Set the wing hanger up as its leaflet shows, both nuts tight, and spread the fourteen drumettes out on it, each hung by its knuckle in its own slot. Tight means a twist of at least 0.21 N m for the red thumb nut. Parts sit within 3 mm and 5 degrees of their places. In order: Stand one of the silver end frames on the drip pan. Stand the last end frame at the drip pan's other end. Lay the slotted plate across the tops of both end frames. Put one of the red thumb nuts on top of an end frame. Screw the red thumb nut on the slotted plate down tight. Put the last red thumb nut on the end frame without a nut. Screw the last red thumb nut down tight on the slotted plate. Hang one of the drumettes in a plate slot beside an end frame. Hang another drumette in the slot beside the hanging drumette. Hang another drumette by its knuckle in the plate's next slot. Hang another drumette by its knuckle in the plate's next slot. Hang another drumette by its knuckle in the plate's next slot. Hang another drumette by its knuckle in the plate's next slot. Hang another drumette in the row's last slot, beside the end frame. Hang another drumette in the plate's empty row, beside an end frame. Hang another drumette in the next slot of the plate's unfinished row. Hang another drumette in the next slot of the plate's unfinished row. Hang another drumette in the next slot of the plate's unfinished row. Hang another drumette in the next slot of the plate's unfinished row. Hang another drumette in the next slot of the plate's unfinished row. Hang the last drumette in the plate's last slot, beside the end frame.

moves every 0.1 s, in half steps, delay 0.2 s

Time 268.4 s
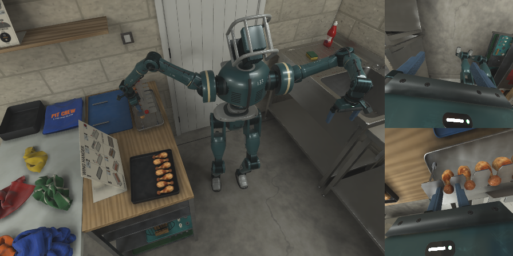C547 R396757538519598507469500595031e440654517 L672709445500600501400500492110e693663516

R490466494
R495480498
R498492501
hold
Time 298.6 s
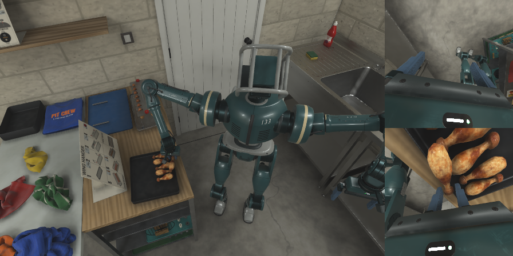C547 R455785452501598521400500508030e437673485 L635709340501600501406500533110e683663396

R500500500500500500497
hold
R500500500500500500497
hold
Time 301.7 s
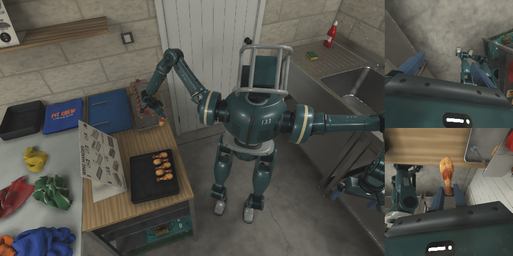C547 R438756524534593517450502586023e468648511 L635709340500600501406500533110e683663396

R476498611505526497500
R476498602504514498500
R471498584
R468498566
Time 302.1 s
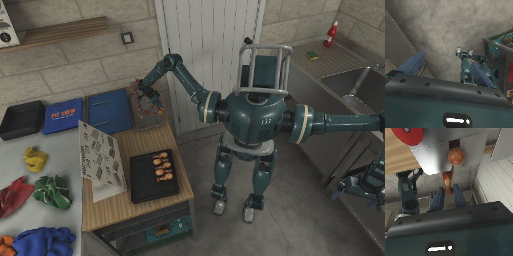C547 R432756548539591512469501595023e465659517 L635709340500600501406500533110e683663396

R470498547
R475500531501500502500
R488500515
R496500505
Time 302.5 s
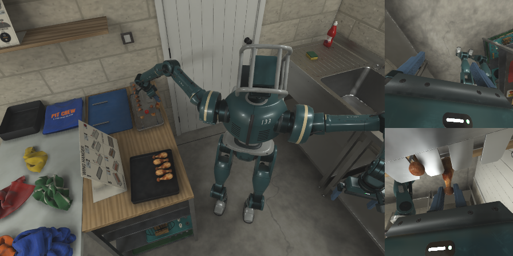C547 R426755560538591513469500595023e462669519 L635709340501600501406500533110e683663396

hold
hold
R500500500
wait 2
R489502497
R476502492
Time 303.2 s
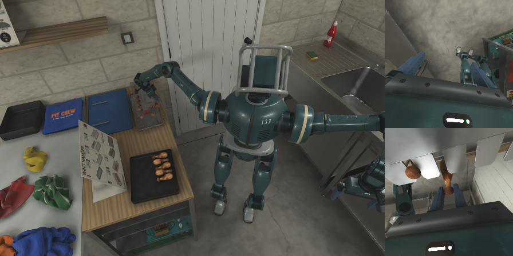C547 R426755560538591513469500595023e461669519 L635709340501600501406500533110e683663396

R462504488
R457502486
R457500486
R462500488
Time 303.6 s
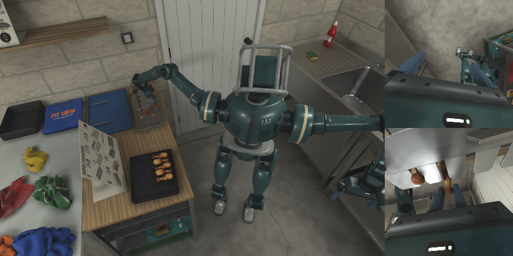C547 R420756558538591513469500595023e457674517 L635709340501600501406500533110e683663396

R470500490
R478502493
R487504497
R495504498
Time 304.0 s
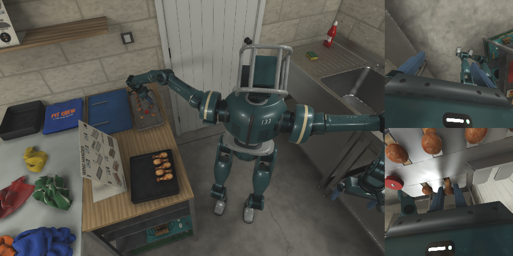C547 R413756556539591513469500595023e452679514 L635709340501600501406500533110e683663396

R500502500
R500502500500498500514
R500500500500498500508
R500500500500500500500
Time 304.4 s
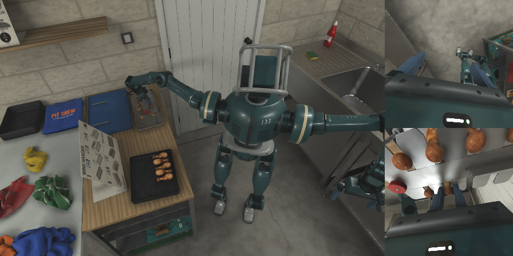C547 R412757555538591513469500595023e452680513 L635709340501600501406500533110e683663396

hold
hold
hold
hold
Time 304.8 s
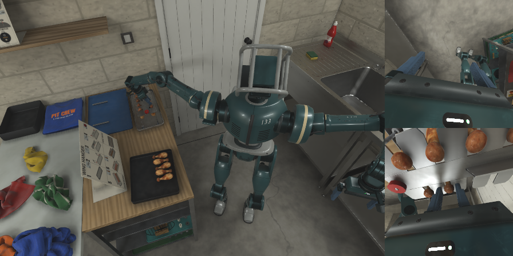C547 R412757555538591513468500595031e452680513 L635709340501600501406500533110e683663396

hold
R505484502
R508470503
R512462505
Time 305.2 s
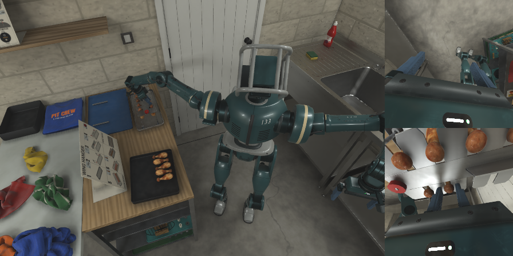C547 R412757555538591513468500595031e452679513 L635709340501600501406500533110e683663396

R511466503
R508480503
hold
R500500500
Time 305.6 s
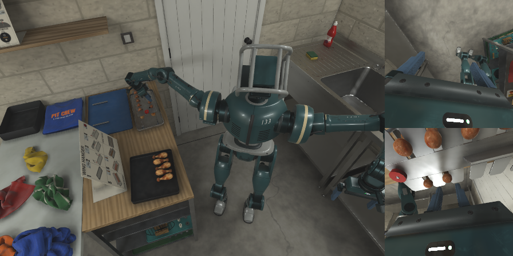C547 R414749556538591513468499595031e454673514 L635709340501600501406500533110e683663396

hold
B499500499
B494501491
R500500500 B484504474
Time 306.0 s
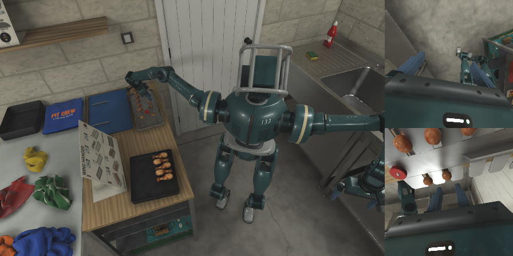C547 R414749556538591513468500595031e455673514 L635709340501600501406500533110e683663396

B474507456
B467510446
B465510444
B470508451
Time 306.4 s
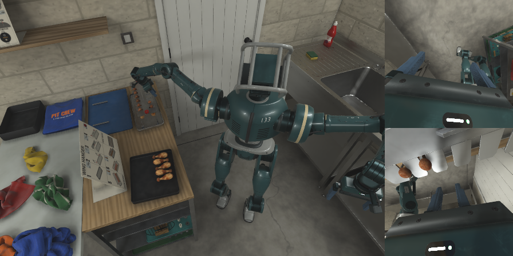C547 R428749576540591510477500597031e468673535 L628709341501600501409500541110e681663392

B479505466
B491502485
hold
hold
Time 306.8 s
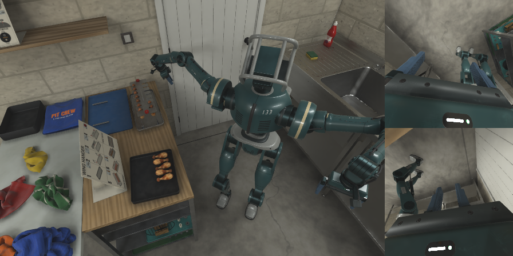C547 R452749603540592504490500599031e483673553 L621709344501600500415500553110e680663388

hold
hold
hold
hold
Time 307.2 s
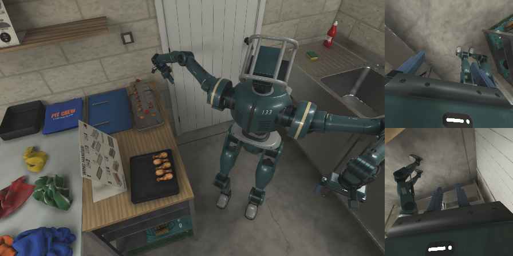C547 R451749602540591504489500599031e482673553 L620709343501600501415500552110e680663388

hold
hold
R495502482
R492504462500498500500
R488506441501498502500
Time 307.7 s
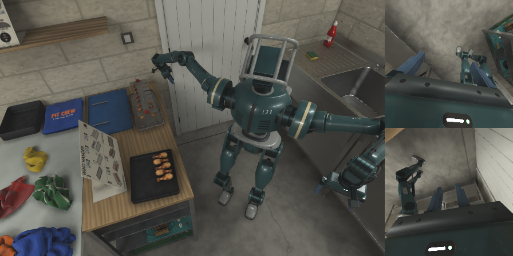C547 R451749601540591504490500599031e482672552 L620709344501600501415500552110e680663388

R485508427499498503500
R482510408499496503500
R481512393499496503500
R482514381499496503500
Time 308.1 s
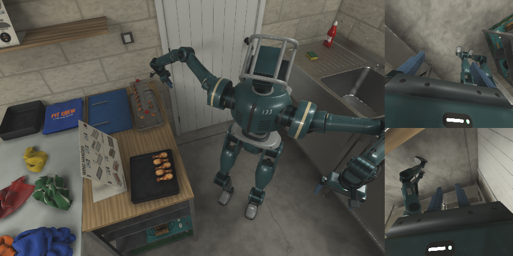C547 R448751586539592505487499599031e483663549 L620709343501600500415500552110e680663388

R482516377
R483518374499498503500e491482482
R483520374499496503500
R484518373
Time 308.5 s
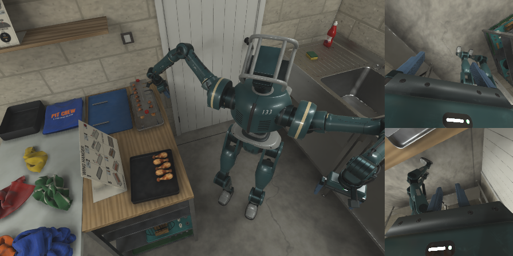C547 R444755559537593506485499599031e481656544 L620709343501600501415500552110e680663388

R487520374498498501500
R487520374497498504500
R487522374497496504500
R489522373
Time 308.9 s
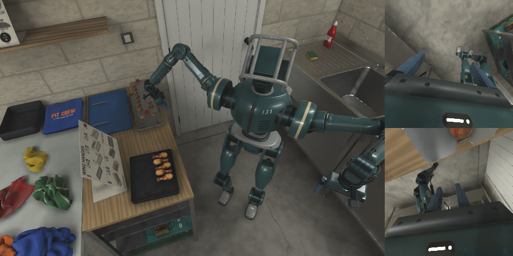C547 R441759532535593507483499598031e476656539 L620709343501600501415500552110e680663388

R489522373498498501500e461536482
R490522375499498503500e460546483
R492522374499498503500e456556480
R492522374499498503500e451574475
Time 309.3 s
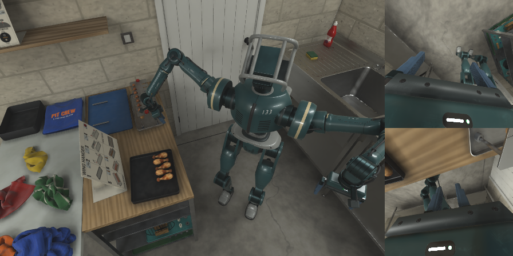C547 R439764505534594507480500598031e467663534 L620709343501600501415500552110e680663388

R492522374499498503500
R492524376
R492524376498498501500
R493524373498498501500
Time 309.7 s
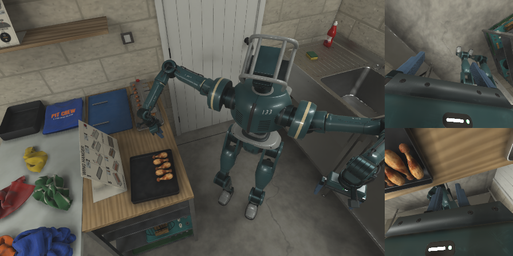C547 R437768478533594508479500598031e457683529 L620709343501600501415500552110e680663388

R493524373499498503500e481654420
R495524372499498503500
R496524374499496503500
R498524382
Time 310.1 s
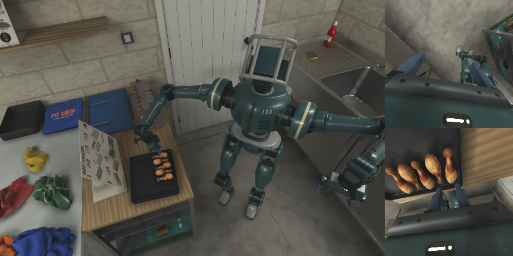C547 R436774451532595507477500597031e453715513 L620709343501600501415500553110e680663388

R496522392
R497518407499498503500
R497516425
R499512445
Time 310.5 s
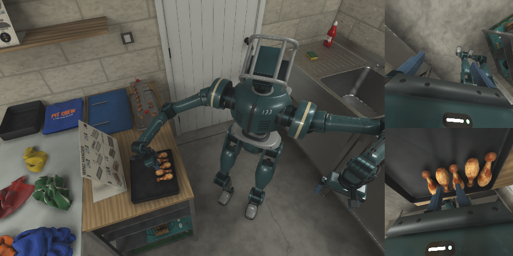C547 R435778427531595508476500597031e453725489 L620709343501600501415500552110e680663388

R498508461498498501500
R498504479
R499502494
hold
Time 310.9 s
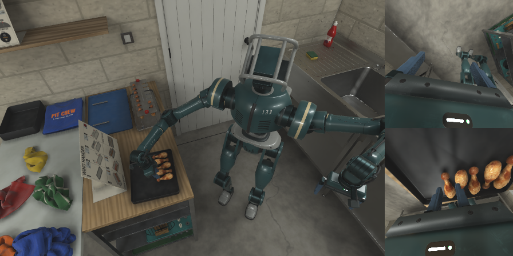C547 R435780418530595508475500597031e454726480 L620709343501600501415500552110e680663388

hold
hold
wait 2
R499512498498500505500
R499524494497500511500
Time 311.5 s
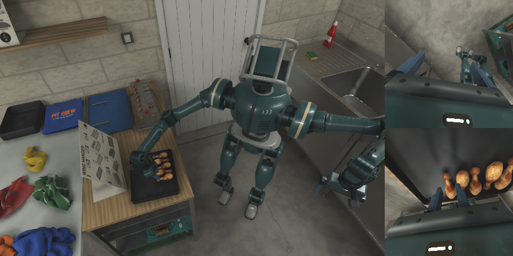C547 R435780418530595508475500597031e454726480 L620709343501600501415500552110e680663388

R499534494497500513500
R499536494497500513500
R500534496
R500530500499500503500
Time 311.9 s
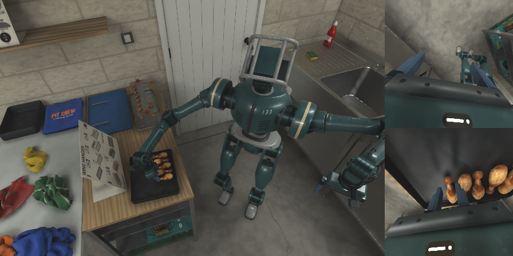C547 R435785417523597506475500597031e455728481 L620709343501600501415500552110e680663388

R500524500499500503500
R500516500
R499508498
hold
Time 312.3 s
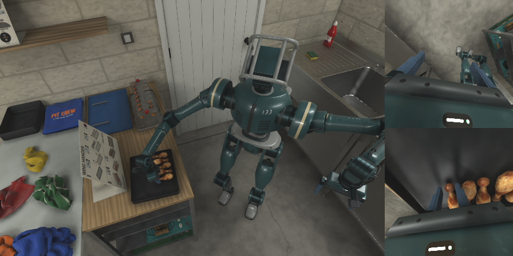C547 R435791417520598505475500597031e456730481 L620709343501600501415500552110e680663388

R498500501
hold
hold
hold
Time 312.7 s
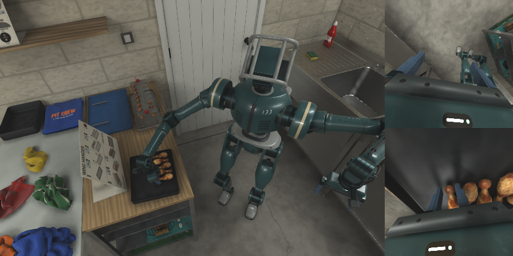C547 R435792417520598505475500597031e456730481 L620709343501600501415500552110e680663388

R500500500500500500497
R500500500500500500496
hold
R500500500500500500497
hold
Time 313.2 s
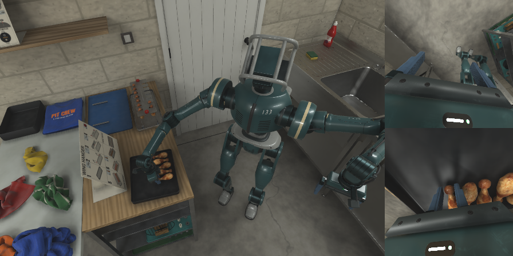C547 R435792417520598505475500597027e456730481 L620709343501600501415500552110e680663388

R500500500500500500497
hold
hold
R500500500500500500496
R500500500500500500509
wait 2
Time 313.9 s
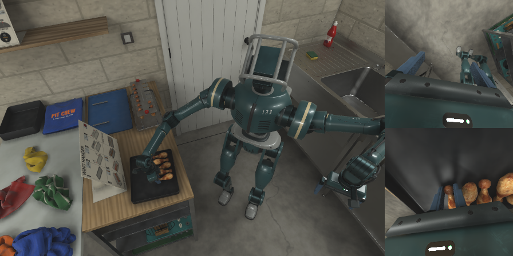C547 R435792417520598505475500597023e456730481 L620709343501600501415500552110e680663388

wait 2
R503482501
R505464502
R508444503
R516428505
R528412510
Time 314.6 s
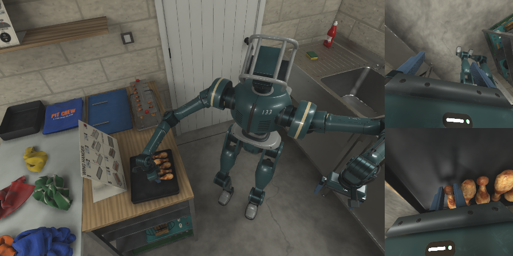C547 R435787417520598505475500597023e455728483 L620709343501600501415500552110e680663388

R535404520500500500500
R526406550499498503500e481454559
R512418581500498504500e483442590
R504444608498498505500
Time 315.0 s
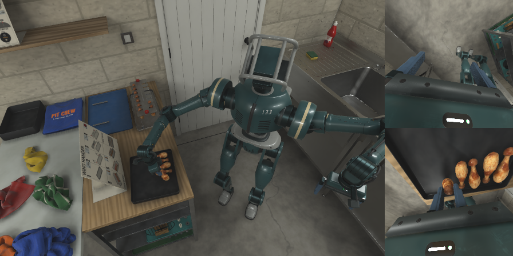C547 R441768420519598504475501597023e451721492 L620709343501600501415500552110e680663388

R502468623498498505500
R500486628499496507500
R500494628499496507500
R501498630497496508500
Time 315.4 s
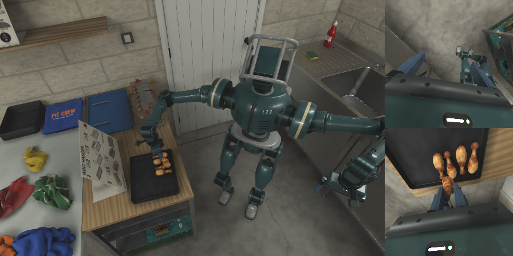C547 R442757444513599503473501596023e452703519 L620709343501600501415500553110e680663388

R501498630497498508500
R500498628497498508500
R500498628498498505500
R500498631499498507500
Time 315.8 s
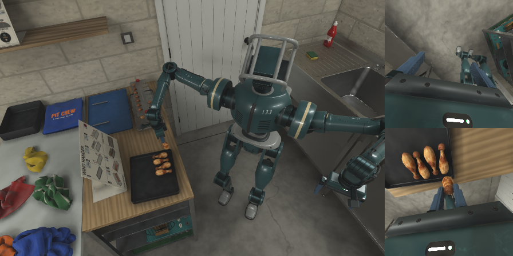C547 R442757471507600502471500596023e466669536 L620709343501600501415500552110e680663388

R501498630499498507500
R501498630499496507500
R500500628498498505500e574478539
R494500629e564494537
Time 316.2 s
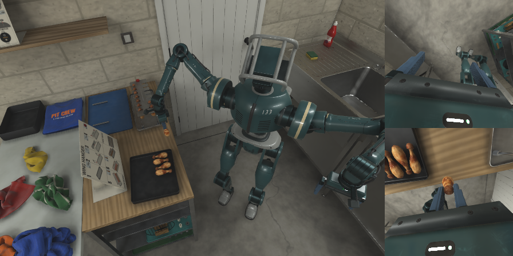C547 R442756499502600500469500595023e483654544 L620709343501600501415500552110e680663388

R489500627e552504532
R479498625e537514528
R469498624
R462500623
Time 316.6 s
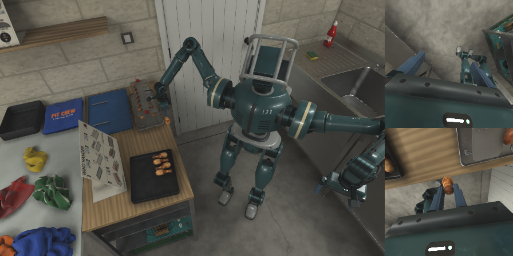C547 R441756527500600499469501595023e495655551 L620709343501600501415500552110e680663388

R458500620
R461498612
R463498600
R461500581
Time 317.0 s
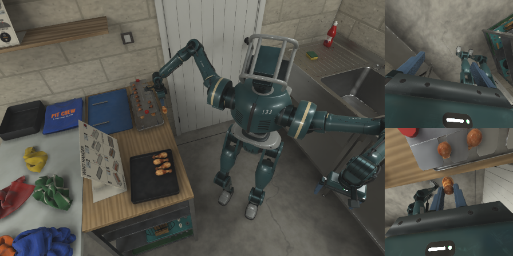C547 R432756553500600499469501595023e496662556 L620709343501600501415500552110e680663388

R460500563
R464500543500500500500
R472500528
R485498514
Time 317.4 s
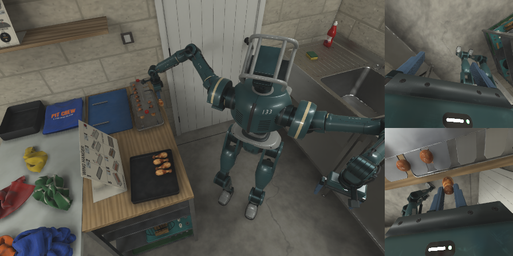C547 R424756569500600500469500595023e490669556 L620709343501600501415500552110e680663388

hold
hold
hold
hold
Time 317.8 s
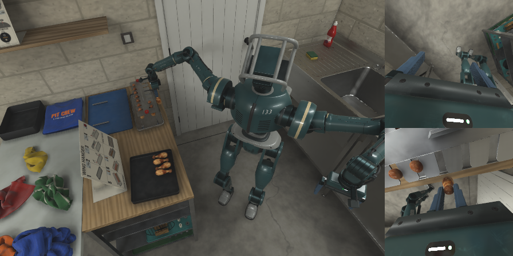C547 R421756572500600500469500595023e488671556 L620709343501600501415500552110e680663388

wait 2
R488502495e493510499
R476504488e481514494
R462504483e469520489
R456500484e464516482
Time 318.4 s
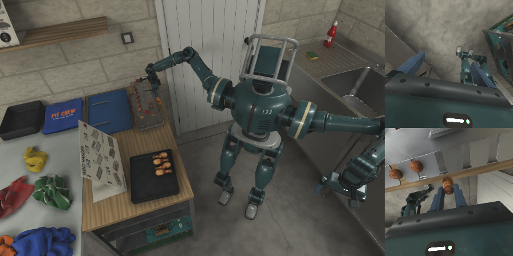C547 R420756571500600500469500595023e487672555 L621709343501600501415500552110e680663388

R456500484e463518481
R461500486
R468500490
R476500492
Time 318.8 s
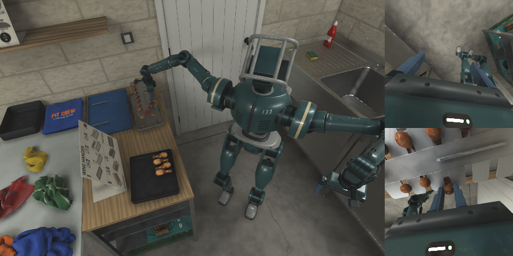C547 R411757568500600500469500595023e479676551 L620709343501600501415500552110e680663388

R487506497
R497510499
R500510500
R500508500500500500514
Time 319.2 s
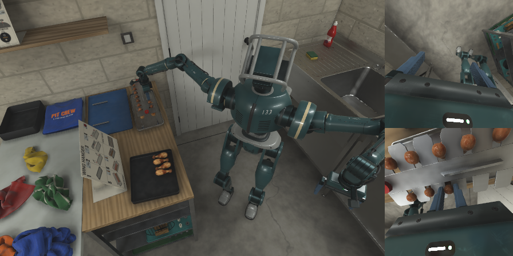C547 R407757567500600500469500595023e476678550 L621709343501600501415500552110e680663388

R500508500500500500508
hold
hold
hold
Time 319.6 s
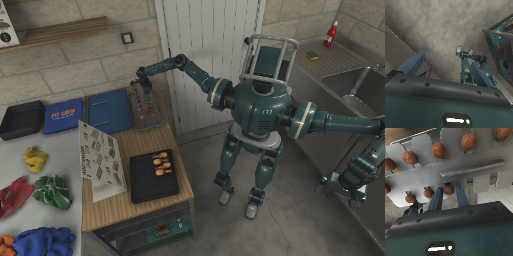C547 R407758567499600500469500595031e476678550 L620709343501600501415500552110e680663388

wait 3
R505486502
R511470503
R512462505
R511466503
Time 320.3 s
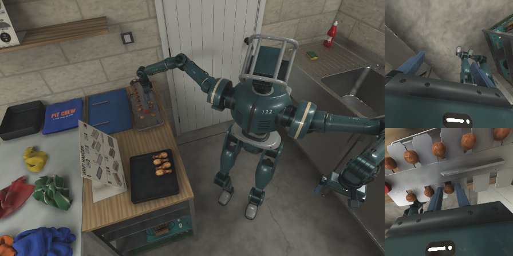C547 R408755567500600500469500595031e478676550 L620709343501600501415500552110e680663388

R505480502
R503494501
hold
R500500500
